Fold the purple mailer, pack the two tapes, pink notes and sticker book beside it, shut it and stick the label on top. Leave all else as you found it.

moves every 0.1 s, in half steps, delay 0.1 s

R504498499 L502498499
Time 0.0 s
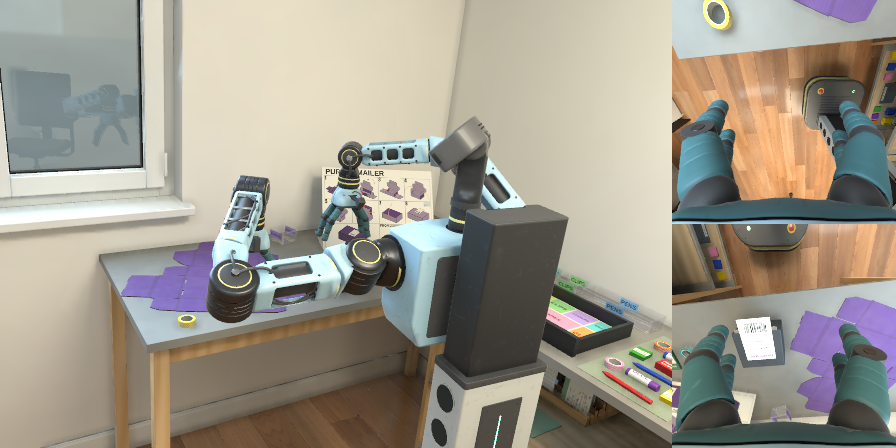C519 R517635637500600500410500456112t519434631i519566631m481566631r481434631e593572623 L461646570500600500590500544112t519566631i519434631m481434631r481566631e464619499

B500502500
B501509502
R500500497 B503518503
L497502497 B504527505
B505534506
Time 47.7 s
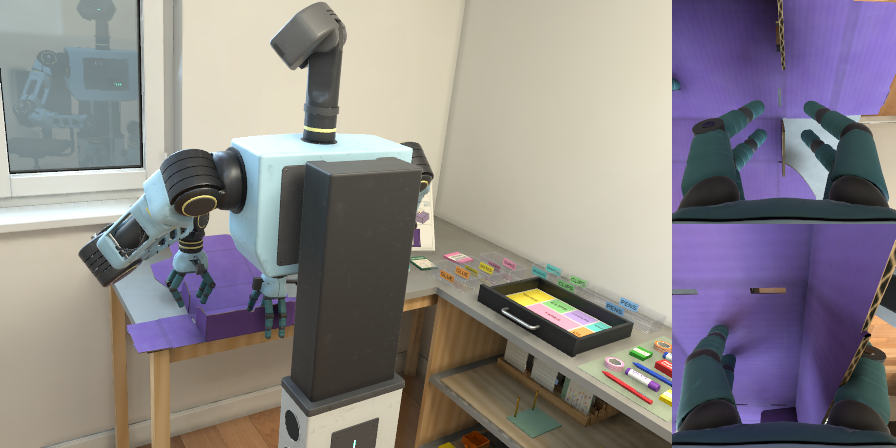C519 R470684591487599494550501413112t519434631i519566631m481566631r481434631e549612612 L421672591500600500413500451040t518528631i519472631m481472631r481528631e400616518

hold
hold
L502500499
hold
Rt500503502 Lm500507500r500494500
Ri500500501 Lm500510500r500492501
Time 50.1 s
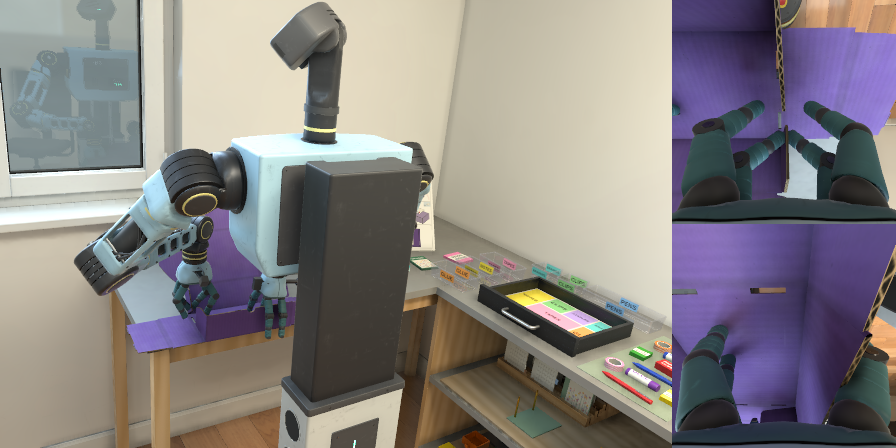C519 R470684590487599494550501413112t519434631i519565631m481566631r481434631e549612612 L426677584499600501413500451040t518528631i519472631m481495628r481509629e400618512

L535532507519500510500
Rt500503501i500499500 L527518511
L515510508509500505500
L507506505
Ri500499501
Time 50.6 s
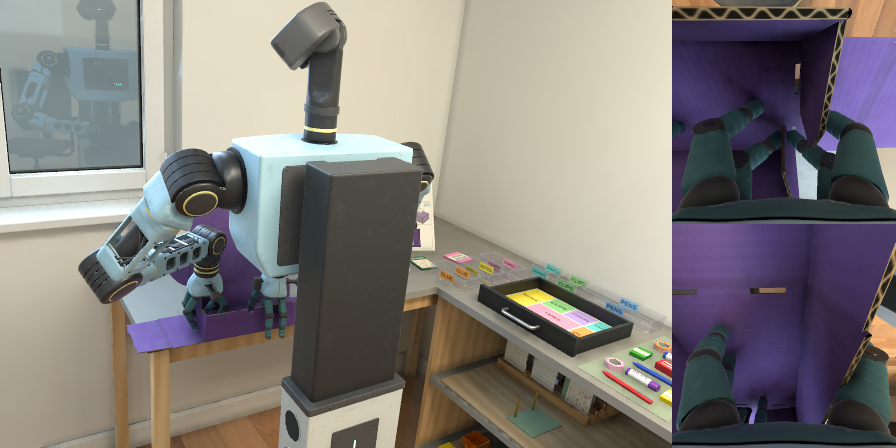C519 R470684591487599495550502413112t519434631i519566631m481566631r481434631e549612612 L431682584493599510413499451040t518528631i519472631m481495628r481510629e403621510

Lm500508496
Lm500511494
Lt500487500i500507501m500512493
Lt500484499i500512498
Rt500503501 Lt500484499i500512498
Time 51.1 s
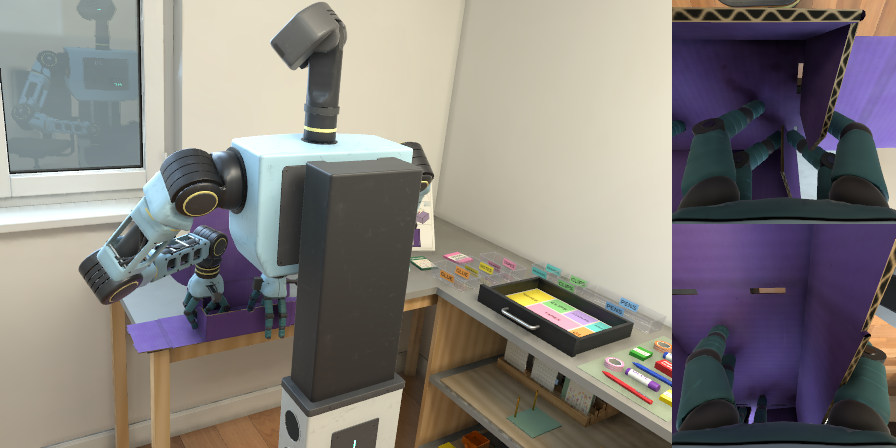C519 R470684591487599495549502413112t518434631i519567631m481566631r481434631e549612612 L432682585493599511413499450037t518526631i519473631m481495628r481510629e403621510

Rt500504500 Lt500484497i500513497
Ri500498500 Lt500487497i500511498
Li500510498
Li500510497
hold
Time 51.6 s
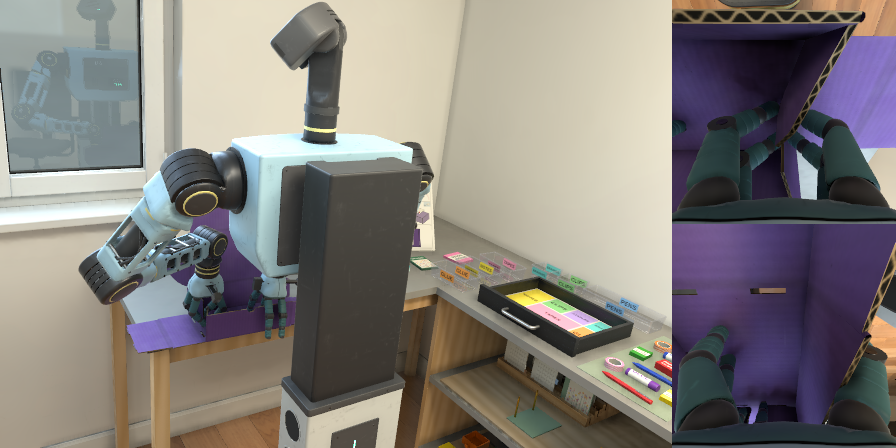C519 R470684591488599494549501413112t518434630i519566631m481566631r481434631e549612612 L432682585493599511413499450001t518505629i519488629m481495627r481510629e403621510

hold
Rt500503502 Lt500495498m500507497
Lt501491496m500511495
Ri500500501 Lt501488494
Rt501503502 Lt501486492m500512494
Lt501484491m500513493
Rt501500500i500499500 Lt500484490i500510496
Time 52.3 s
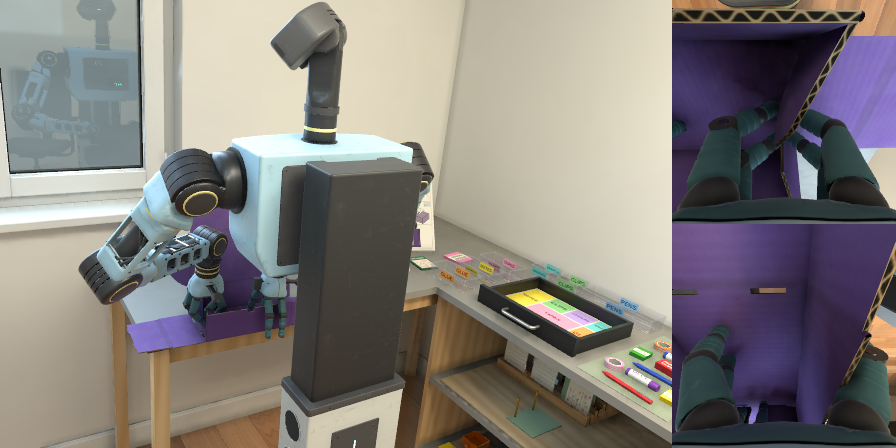C519 R470684591487599494549501413112t519434631i519566631m481566631r481434631e549612612 L432682584493599511413499450000t519503629i519488630m481495628r481510629e403621510

Rt500498499i500502499m500503499r500497499
Rt500489494i500511494m500512494r500489494
Rt500480488i500521488m500521488r500479488
Rt500476484i500525484m500525484r500475484
R502504499t500481487i500520486m500520486r500480486
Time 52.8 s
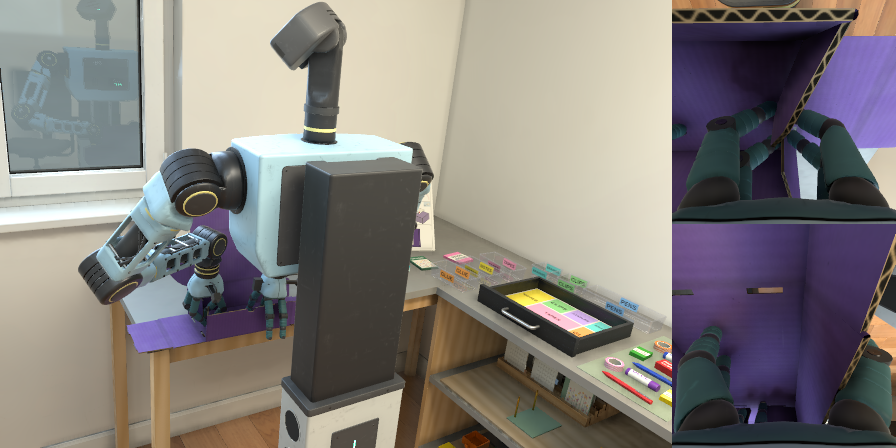C519 R470685591488599494550501413112t519424626i519575627m481575627r481425627e549613612 L431682585493599511413499451000t519501628i519486630m481495628r481510629e403621510

hold
Ri500506494m500505495
Rt500499499i500503496
Ri500502497
L504506499504500502500
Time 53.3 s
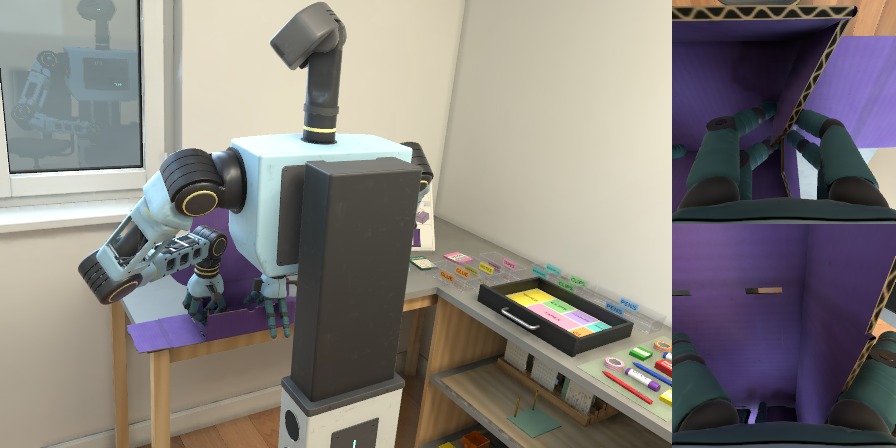C519 R470685591488599493550500413112t519406613i519595612m481594613r481406613e549613612 L431682585493599511413499451000t519500628i519486630m481495628r481510629e403621510

L507512499509498505500
R526494515498500504500 L509516498516498510500
R559484539493500511500i500505495 L512520498519498510500
R590474560492498515500i500504497 L509516498516498510500
R604470572490498519500i500503497 Lt501502501m500509496
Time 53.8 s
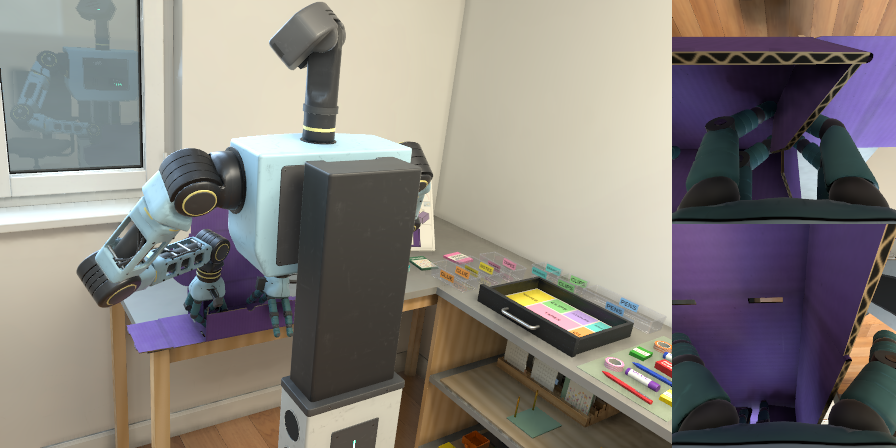C519 R473684593486599492550500413112t519405613i519591615m481594613r481406613e554611613 L432683585489598518414500450000t518500627i519486629m481496628r481510630e403622507

R608470576490498519500 Lt501503502m500512494
R608472579490498519500 L504516499501500502500t501503502m500513493
R601480580489500517500i500501499 Lt501500501
R591488583490500516500 Lt501498500
R559496586493500514500 Lt501495500
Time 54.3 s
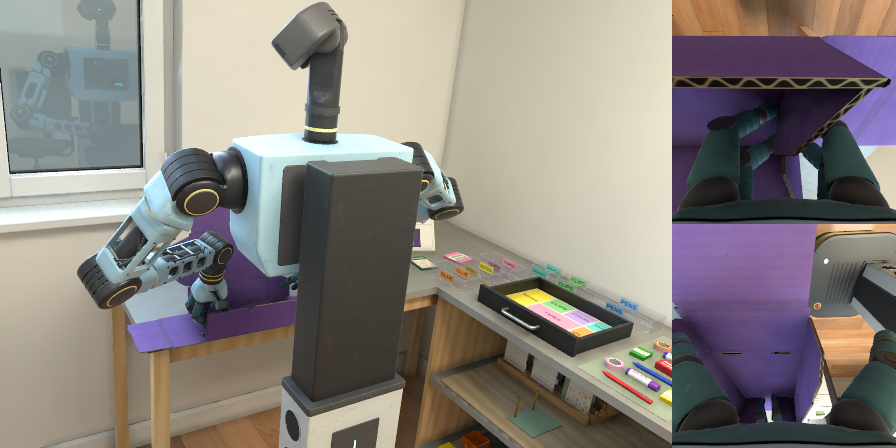C519 R495678608473595484551500414112t519405613i519592615m481594613r481406613e579596612 L433683585487597522414500449000t518504628i519489628m481496628r481511630e403622506

R519498585
R482500557498500504500
R457500518
R445500484
R439498468
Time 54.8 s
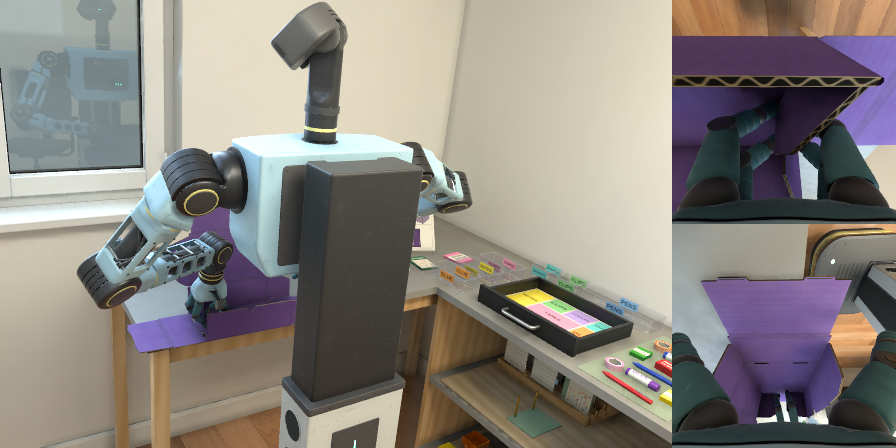C519 R498678622468593481551500414112t519405613i519593614m481594613r481406613e581593612 L433683585487597521414500449000t519503629i519488629m481496628r481511630e403622506

R452498470
R471498480
hold
Rr500502501
R497502497
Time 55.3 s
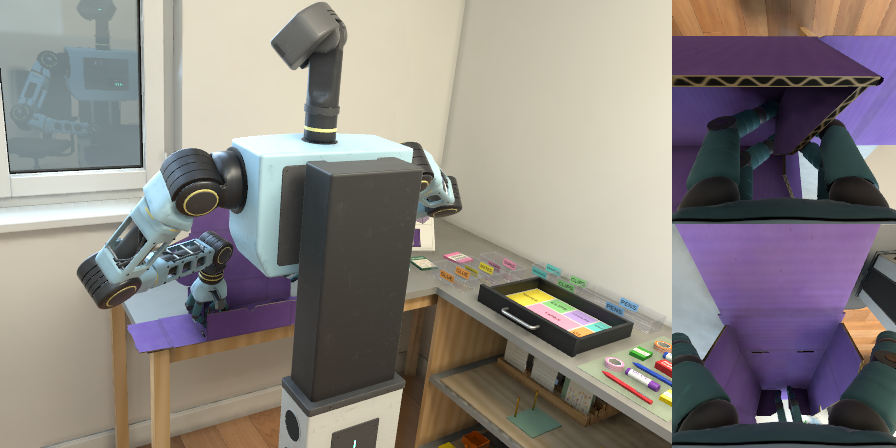C519 R490678618468593481550500414112t519405613i519593614m481595613r481404611e577597613 L433683585487597521414500450000t519503629i519488629m481496628r481511630e403622507

Rr500503502
Ri500501500r500501501
Rt500505505i500496504m500494505r500503504
Rt500515512i500486511m500485512r500513510
Rt500522515i500477516m500476516r500524516
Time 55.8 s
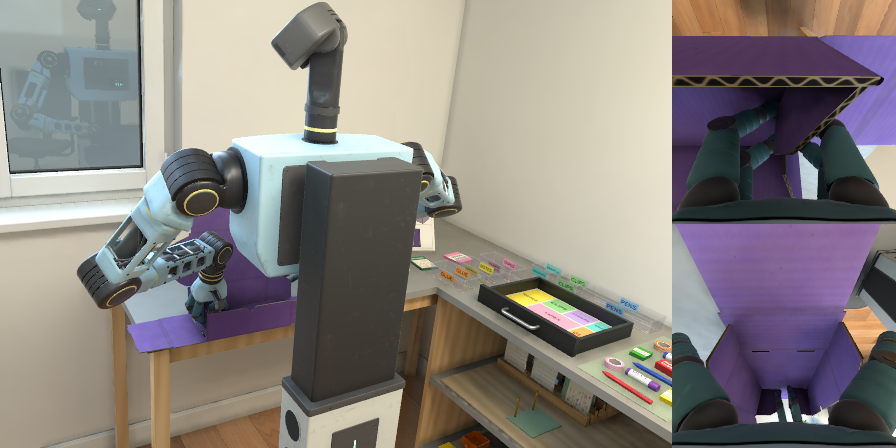C519 R490678617467593481550501414112t519406614i519594614m481594613r481406613e577597613 L433683585487597521414500450000t518503629i519488629m481496628r481511630e403622507

Rt500521513i500476514m500475515r500527517
Rt500516508i500482509
Rm500487506r500514507
Rm500491504r500510505
Rm500492503r500508503
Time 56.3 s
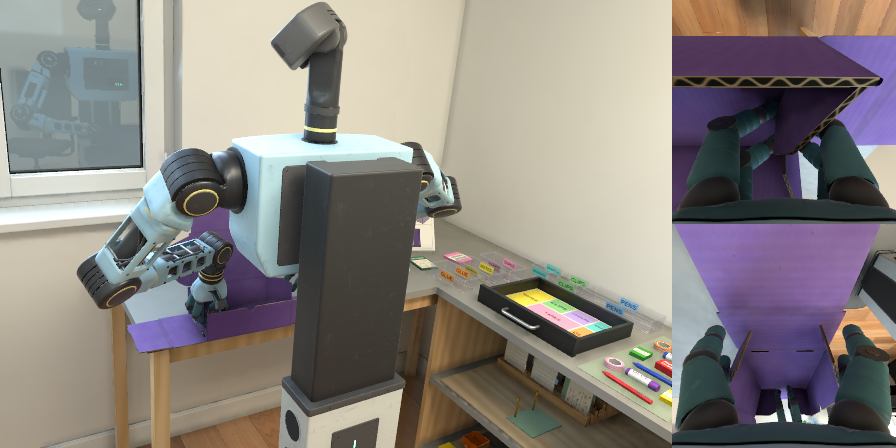C519 R490678617468593481551500414112t519432631i519568630m481570629r481430629e576597613 L433683585487597521414500449000t518503629i519488629m481496628r481511630e403622507

Rt500502500i500497500m500496501r500504501
Rt500506501i500495501m500498500r500500499
Rt500519504i500485504m500500499
Rt500520504i500485504
Rt500518502i500485504
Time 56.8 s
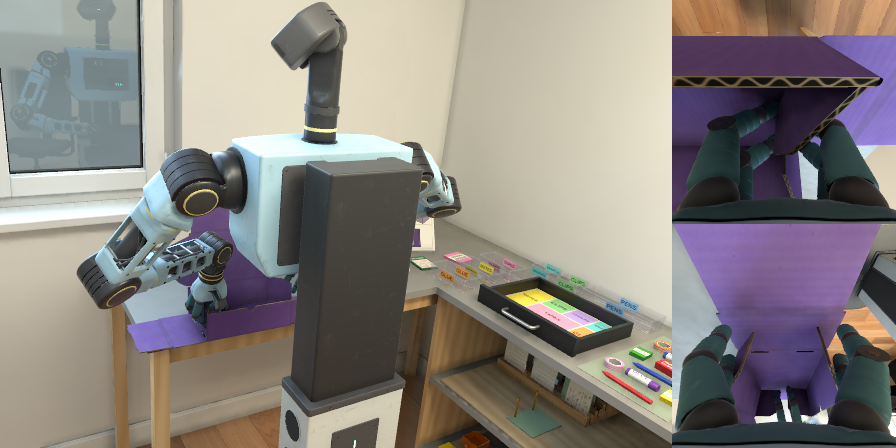C519 R490678617468593481551500414105t519440632i519561632m481566630r481434630e576597613 L433683585487597521414500449000t518503629i519488629m481496628r481511630e403622507

Rt500513500i500489502r500501500
Rt500510498i500492500
Rt500510498
Rt500509497i500495499m500498500r500500499
hold
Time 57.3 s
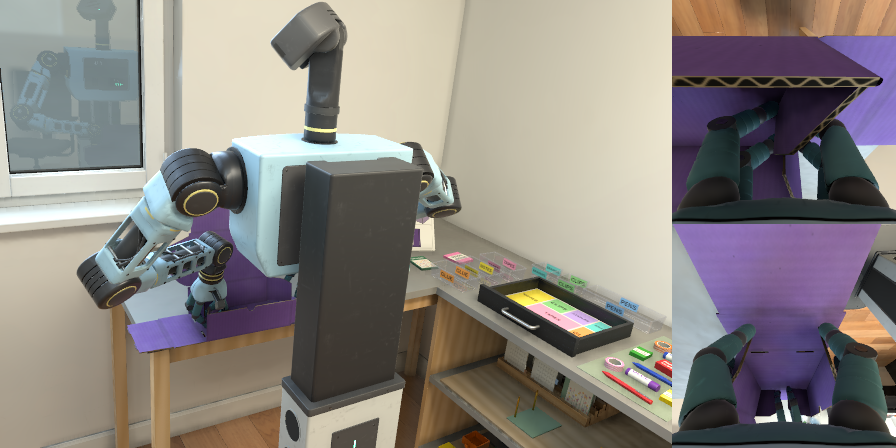C519 R490678617468593481551500414063t519465633i519544635m481567630r481433630e576597613 L433683585487597521414500450000t519503629i519488629m481496628r481511630e403622507

hold
hold
R474498488
R448496476500498500500e461514512
R428494464
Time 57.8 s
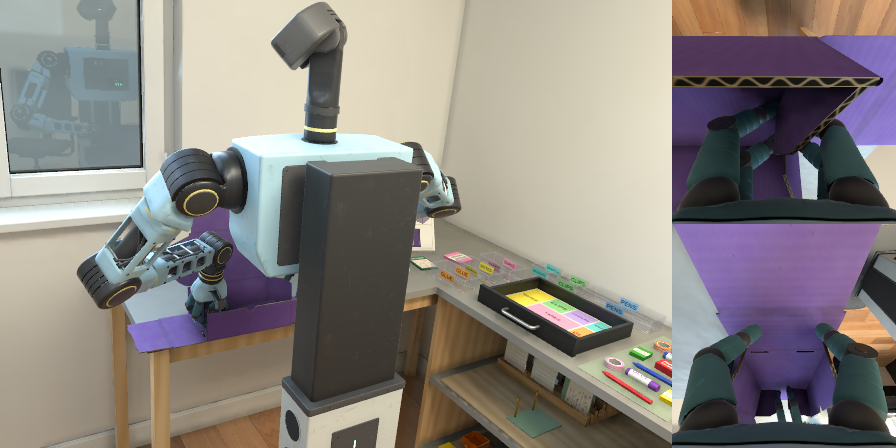C519 R489678617468593481551500414055t519470631i519541634m481566629r481433629e576597613 L433683585487597521414500449000t518503629i519488629m481496628r481511630e403622507

R420492457i500494499
R418490452
R417488447
R429490455i500495498 Lt500493496m500506496
Ri500496498 Lt499493495m500507495
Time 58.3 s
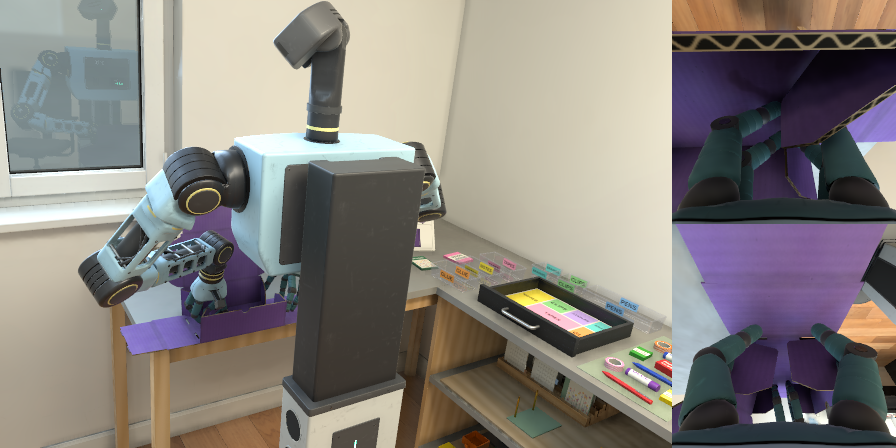C519 R477677610469593481552500415050t519470631i519536633m481570628r481433629e566602615 L432682585486597521414498449000t519504629i519493628m481498627r481516632e403621507

Ri500496498 Lt499490493m500507495
Lt500488493m500503498
Ri500498499m500495502 Lt501486493m500502499
Rm500501500 Lt501485494m500502500
Rm500490503r500510503 Lt502486496
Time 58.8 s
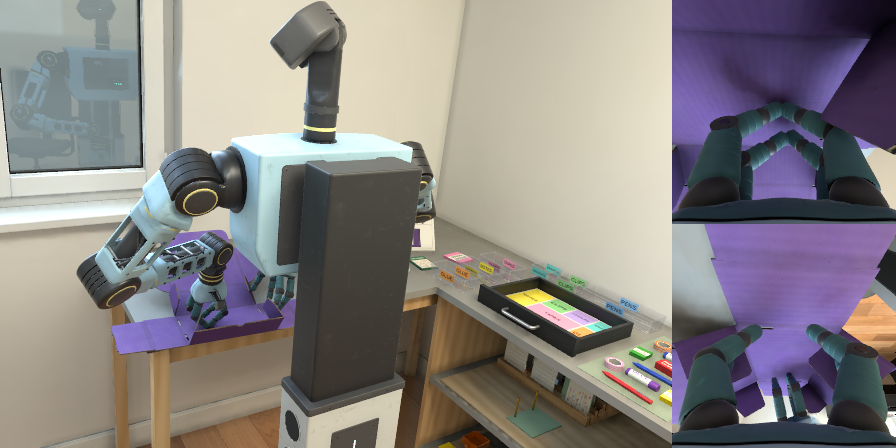C519 R471676606468593481552500415045t519470631i519531631m481567629r481433629e562603616 L432683585487597521414499450000t518503627i519492627m481498626r481509630e403622506

Rm500488503r500511503 Lt502487496
Rr500509503 Lt502487496
Rm500498500r500501500 Lm500504498
Rm500506498r500494498
Rm501508497r501490496 Lt501489494
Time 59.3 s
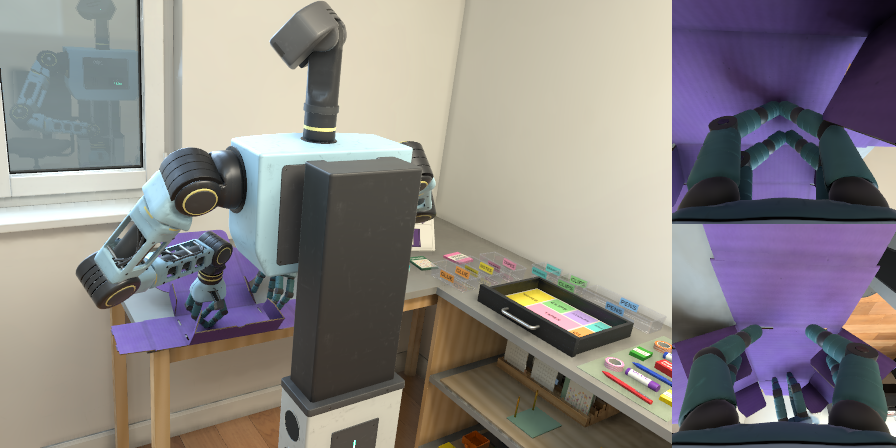C519 R471676606468593481552500414044t519470631i519530631m481558631r481441631e562603616 L432683585487597521414499450000t519500629i519489629m481496628r481508629e403622506

Lt501491493
hold
hold
Lt501490494
hold
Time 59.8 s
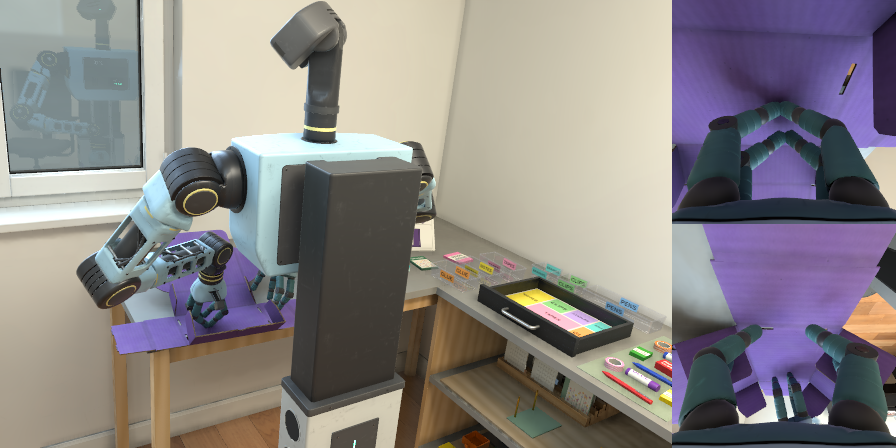C519 R471676607468593481552500414044t519470631i519530631m481565628r481432628e562603616 L432683585487597522413499450000t519502628i519491628m481496627r481507629e403622506

hold
hold
Rt500495500i500506500m500503499r500496498
Rt500477500i500515500m500513494r500487494
Rt500480501
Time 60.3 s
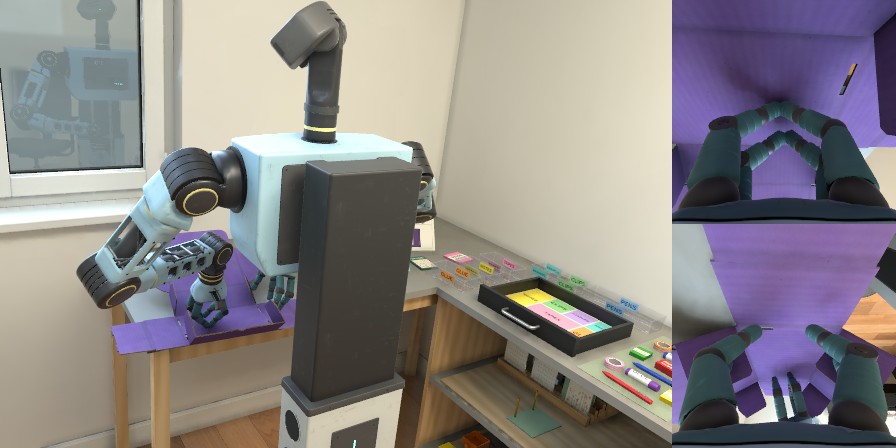C519 R471676607468593481552500414045t519469631i519531631m481566628r481432627e562603616 L432683585487597522414499450000t519502627i519491627m481496627r481507629e403622506

Rt500477498i500515499m500512494
Rt500482498i500514499m500509496r500492496
Rt500484497i500511499
Rt500488497i500509499m500505497r500497498
Rt500488497i500507500m500502499r500502501
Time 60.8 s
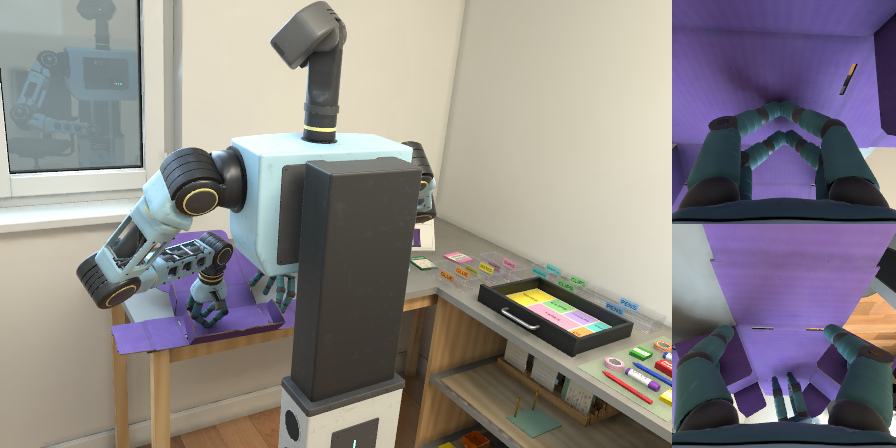C519 R471676607468593481552500414098t519437630i519551630m481580622r481418621e562603616 L432683585487597522414499450000t519502627i519491627m481496627r481507629e403622506

Rt500490497i500506500m500499500r500503501
Rt500491497i500505500m500496502
hold
hold
hold
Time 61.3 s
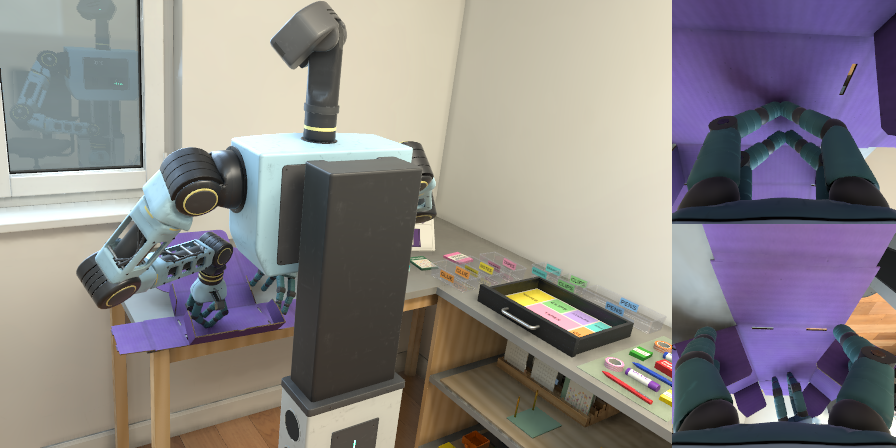C519 R471676606468593481552500414112t519423626i519559630m481580622r481419621e562603616 L432683585487597522414499450000t519502627i519491627m481496627r481507629e403622506

L504516499493500495500t500510503i500491504m500486504r500511502
L504516502485500492500t499533504i500480504m500476504r500521502
L503516503477502488500t499537503
R497502497502500499500 L500516503476502486500t500538502i500476504m500485501
R487504490505502491500 L495516504474502485500t500532501i500478503r500506500
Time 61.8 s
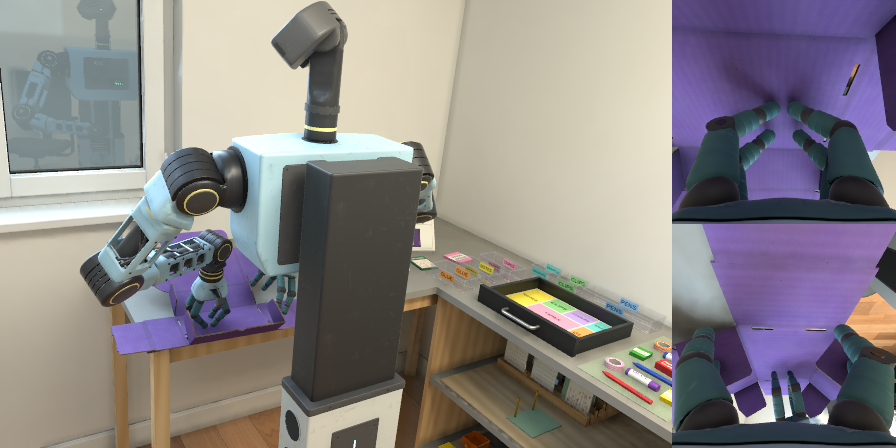C519 R471676607468593481552500414112t519422625i519560630m481579622r481419621e562603616 L434683585491598515413500450014t518516629i519486628m481478631r481522631e404622509

R477508482510504481500 L495516504476502486500t500522500i500479503
R469512476514506476500 L497514503484502490500t500510501i500487503m500501500r500498500
R467516473515506472500 Lt500485500i500505500m500512497r500488497
R467520476517504470500 Lt500471498i500524493m500526492r500475492
R467524476517502470500 Lt500464492i500537483m500537483r500463483
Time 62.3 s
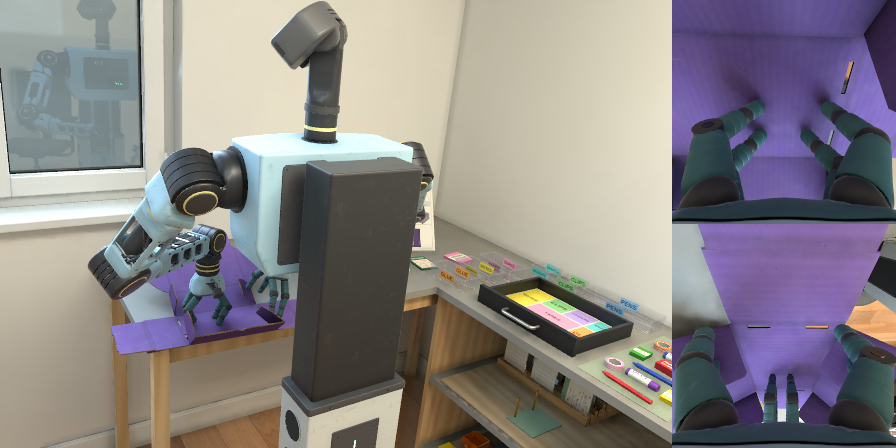C519 R468678604478597487549500413112t519422625i519560630m481579622r481419621e553606616 L433684586500600501413500451054t518543630i519473630m481473631r481527631e405621515

R468528477518500472500 Lt500473493i500533485m500528486r500471486
R472528479515500474500 Lt500503503i500482505m500480506r500520506
R483520486511500483500 Lt500516506
R494510492507500489500 Lt500519507
Rt500499499i500505499r500503501 Lt500517505m500484504r500516504
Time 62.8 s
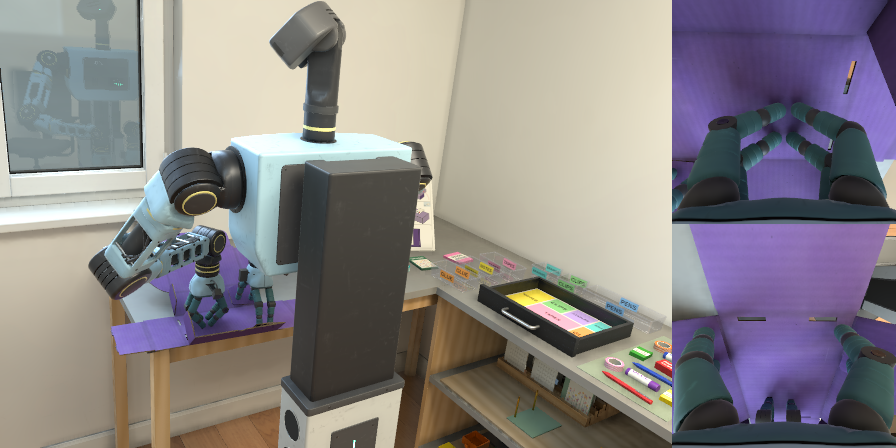C519 R462683600496600498549500413112t519422625i519560630m481579622r481419621e537609614 L433684586500600500412500452014t518517628i519487627m481486628r481514628e406621515

Rr500504503 Lt500514503i500490502m500487502r500513502
R499504498i500505499m500498501r500506503 Lt500514503i500492502m500489502r500511502
Ri500505499m500497502r500506504 Lt500514502i500493501r500509501
Ri500504499m500496502 Li500494501m500492501
R502496499501500502500i500502500m500497502r500503502 Li500495501m500494501
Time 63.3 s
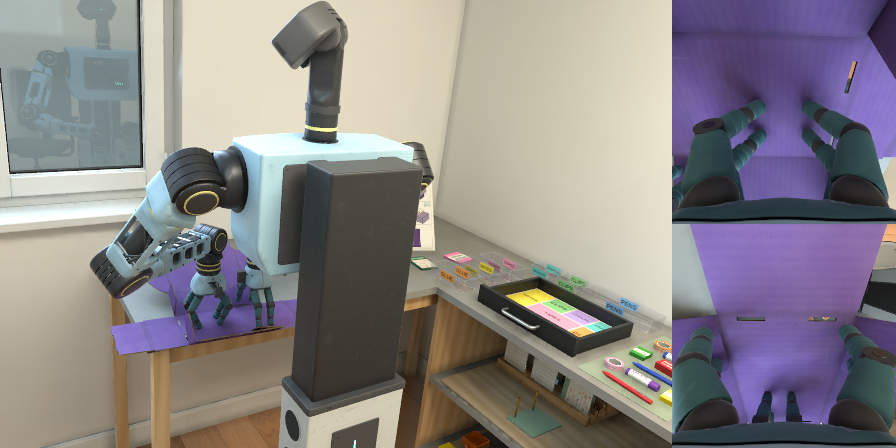C519 R462683600498600499549500413112t519421625i519565629m481579622r481422623e535609614 L434684586499600500413500451038t519527631i519473631m481471631r481530631e406621516

R515472503497502505500i500499500m500499500r500499499 Lr500502500
R528442505495504509500m500503499r500496498 Lm500495501r500501500
R535412505i500499500r500495497 Lm500496501r500499500
R535398489500502503500i500501500r500496498 Li500498501
R523392459510500499500m500502499 Lt500508501m500497501r500497500
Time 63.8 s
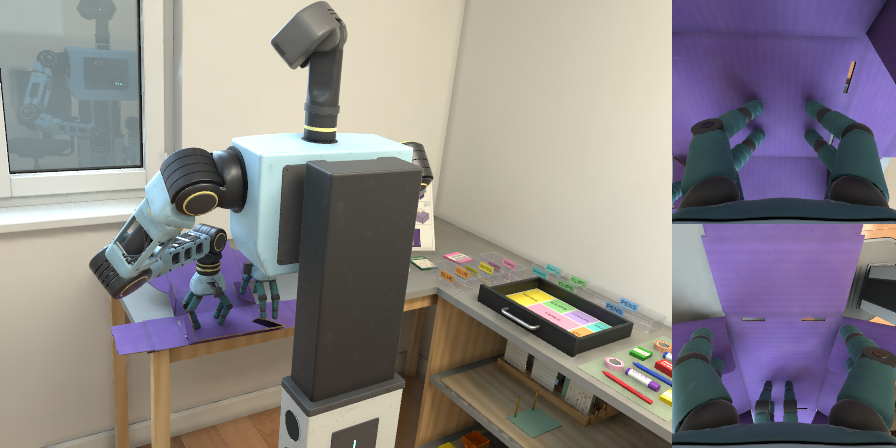C519 R465675600494600497547500412112t519421624i519566629m481579622r481422623e542606616 L433684586500600500413500451043t519530631i519471631m481470631r481533631e406621515

R515402425524500501500 Li500498501r500496500
R505426391545500510500t500503502i500503501m500499502r500501502 Lt500507501m500497501r500496500
R504458377562502521500t500507504i500501501m500493505r500507505 Lt500506501r500495500
R509496386574502532500t500510505i500500501m500489507r500511507 Lt500505501i500499501m500498501
R513526406573502538500t500509504i500498501m500488507r500511507e416546450 Lr500495499
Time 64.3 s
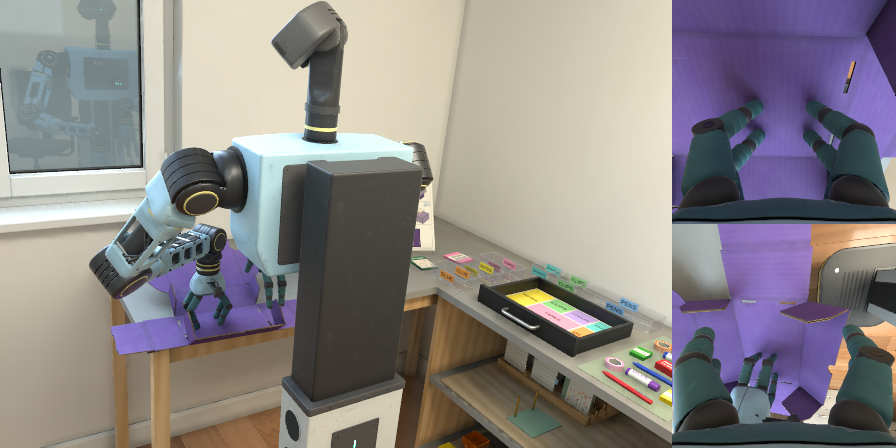C519 R469658586490598519547521414112t519424626i519569629m481580623r481421623e539605617 L433684586500600500413500451044t519531632i519471631m481470631r481530631e405621515

R513550437568500537500t500506503i500498501m500491505r500509505 Lt500504501m500499500
R509556467555498532500i500498501m500494503 Lt500503501i500501500m500500501
R504540486536498522500t500502501m500496502 Lr500501500
Rr500502501 Lt500502501m500501500
Lt500501501
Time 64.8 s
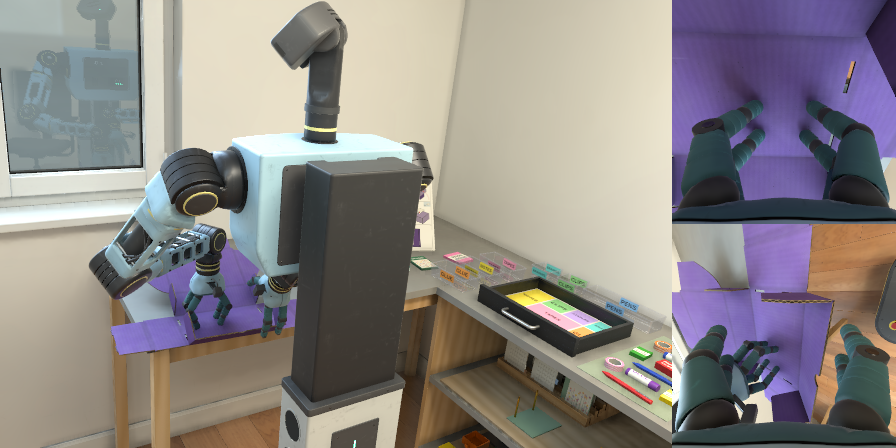C519 R471666574469575558536566434112t519433631i519567631m481568630r481432630e526613608 L433684586500600500413500451044t519531632i519471632m481470632r481526631e405621516

Li500502500
Lt500500501m500502500
hold
R489504515497500500500 Lt500499500i500503500m500503500
R476506533494500500500
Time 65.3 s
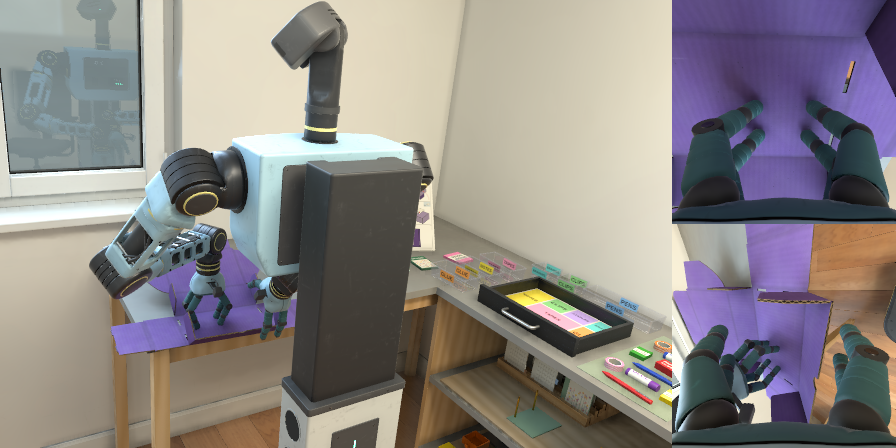C519 R471667574467573560535568436112t519434631i519566631m481566631r481434631e525614607 L433684586500600500413500452044t519531632i519470632m481470632r481527631e406621516

R469504550483498496500 Lt500498499m500504499
R471498556468498493500 Li500504499
R474496556455496490500 Lt500497499m500505499
R477496553448496491500 Lt500496500
R479502546447496490500 Li500506500
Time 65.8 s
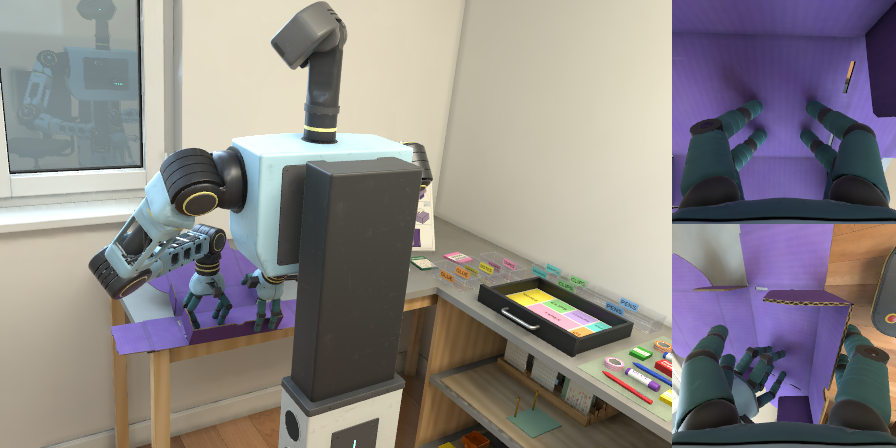C519 R465668585471586542539550423112t519434631i519567631m481567631r481434631e533606615 L433684586500600500412500452044t519530631i519470631m481473631r481527631e405621515

R481510537446496488500i500499501
R483522520446494485500 Lt500495500
R487532500449494483500m500498501 Li500507500r500501501
R493544485453494482500i500498501 Lm500500501
R499556477460496484500i500497501 Lt500494501i500508500m500498501
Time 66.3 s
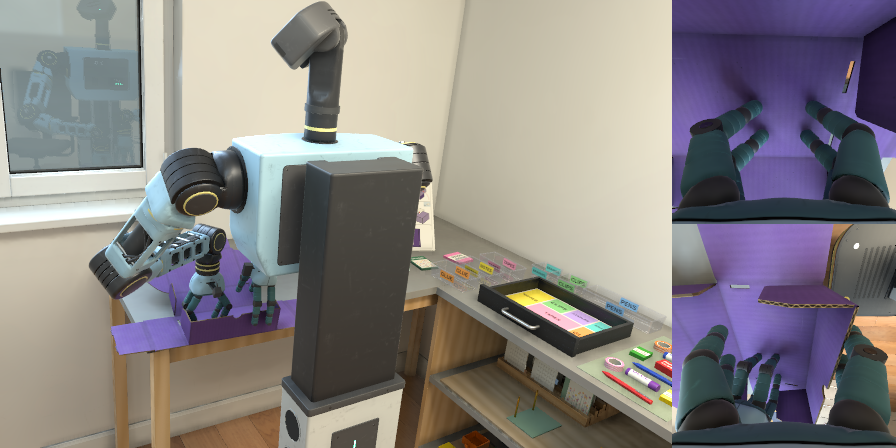C519 R462672588480597510545518413112t519434631i519568631m481567631r481434631e538602618 L433684586500600500412500452043t519530631i519470631m481475631r481527631e405621515

R500558482471496488500 Lt500495500
R498554491482498491500i500497501 Lt500495500i500508499m500497500
R496546501492498496500 Li500507499
R498542507m500501500 Lm500497500
R498534507m500501500 Li500504500r500502500
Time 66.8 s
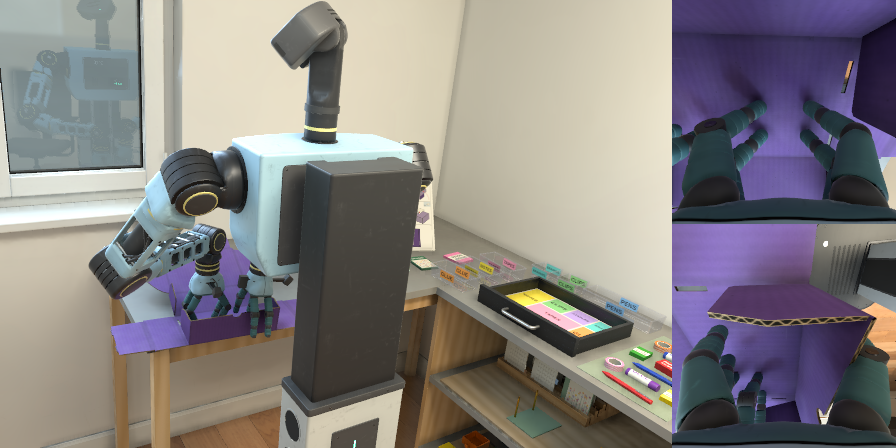C519 R462683585488599493548500412112t519434631i519567630m481565631r481434631e536606616 L433684586499600500412499452034t519527631i519476631m481473631r481527631e405621516

Ri500496502
Lt500497500i500500501
L502512499m500497501
L501482502i500498501r500502501
Ri500499500 L498440504t500498500
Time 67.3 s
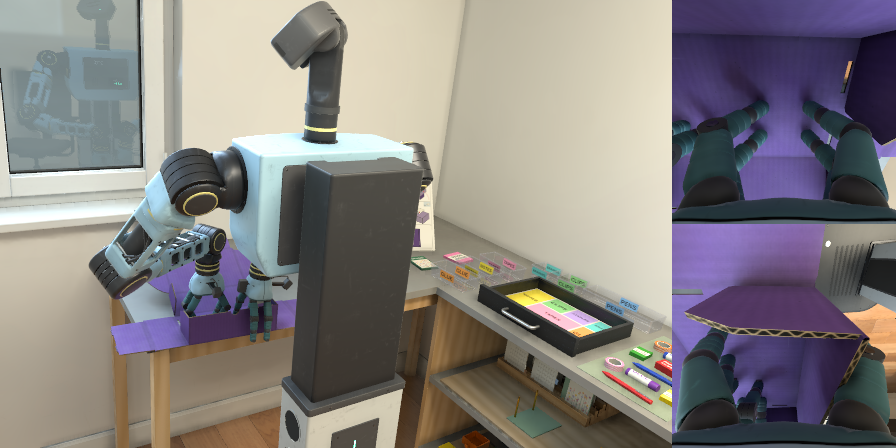C519 R462684585488599494548501412112t519434631i519564632m481566631r481434631e536606616 L433684586499600500413499452033t519526631i519477631m481472631r481528631e405621516

L480404501500502500500t500501500i500497500m500499500r500499500
Rt500501501i500501500 L456392488500502500500t500503500i500497500m500501500
Rt500502501 L434410477i500497500
Rt500503502i500501500 L419440471
L422476482t500501500
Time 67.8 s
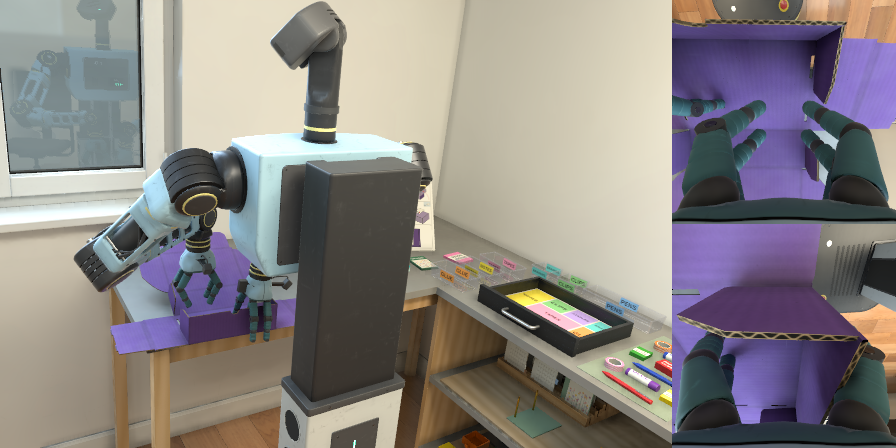C519 R462684586487599495548501412112t518432630i519565632m481566631r481434631e536607616 L426667584500600501412500452038t519527631i519473631m481471631r481528631e400617513

Rt500504502 L435508497
L452530514
Rt500505501i500500499 L467544525
L481538524
Rt500505501
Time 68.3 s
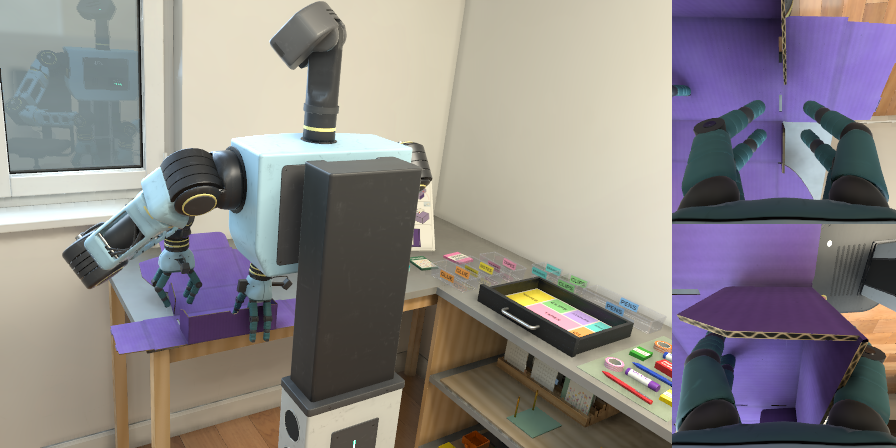C519 R461684586487599495548502412112t519432631i519566631m481566631r481434631e536606616 L414670585500600500412500452039t519528631i519473631m481472631r481528631e396614511

Rt500505502i500501500
Rt500505502 L500502500
Rt500506502
L500500500
Ri500499501 Lm500509500r500491500
Rt500506503i500498501 Lm500513498r500488498
